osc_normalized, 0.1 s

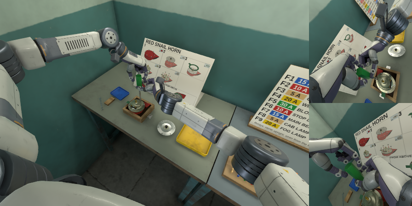R 598 323 165, -4 95 -31, 100 4 0, 12, tips 15 27 124, 15 63 126, 6 45 63, -10 43 56, -22 42 51. L 597 327 207, 0 0 -100, -62 78 0, 24, tips 15 -19 124, 15 -74 125, 6 -43 74, -10 -40 66, -21 -39 59. Base. Head 24 48. Camera 122 32 644, 61 27 -74, 41 -91 0

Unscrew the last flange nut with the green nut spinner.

[0.000, 0.000, 0.000, 0.000, 0.000, 0.000, 1.00, 0.000, 0.000, 0.000, 0.000, 0.000, 0.000, 0.000, 0.000, 0.000, 0.000, 0.000, 0.000, 0.000, 0.000, 0.000, -0.005, 0.002, 0.000, -0.001, 0.003, -0.298, 0.50, 0.000, 0.000, 0.000, 0.000, 0.000, 0.000, 0.000, 0.000, 0.000, 0.000, 0.000, 0.000, 0.000, 0.000, 0.000, 0.000, 0.000, 0.000, 0.000, 0.000]
